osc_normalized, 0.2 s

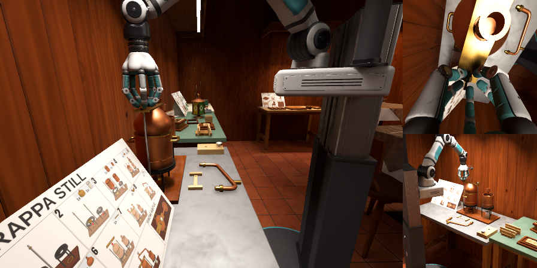R 564 344 370, 0 0 -100, -96 28 0, 29, tips 0 -23 147, 21 -7 147, 13 18 146, -14 18 147, -21 -7 147. Base. Camera 189 844 425, 33 -91 -26, -94 -34 -2

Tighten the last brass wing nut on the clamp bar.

[0.000, 0.000, -0.023, 0.000, 0.000, 0.000, 0.64, 0.000, 0.000, 0.000, 0.000, 0.000, 0.000, 0.000, 0.000, 0.000, 0.000, 0.000, 0.000, 0.000, 0.000, 0.000, 0.000, 0.000, 0.000]
